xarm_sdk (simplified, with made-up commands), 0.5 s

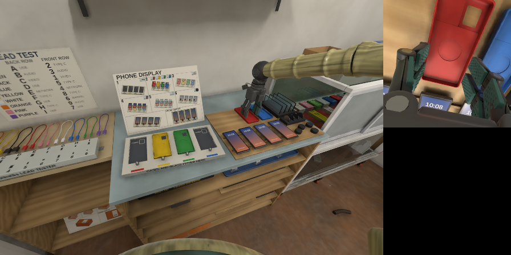R 852 -325 900, 0 0 -100, 33 -95 0, 64. Base. Camera 135 -1 1392, 76 1 -65, 1 -100 0
arm.set_servo_cartesian([851.5, -324.5, 899.7, 179.8, 0.2, 19.0])
arm.set_gripper_position(488)
base.move(0.0, 0.0, 0.0)

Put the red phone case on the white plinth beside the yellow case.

arm.set_servo_cartesian([851.2, -324.9, 894.7, 179.8, 0.4, 19.0])
arm.set_gripper_position(599)
base.move(-0.2, 0.0, 0.0)
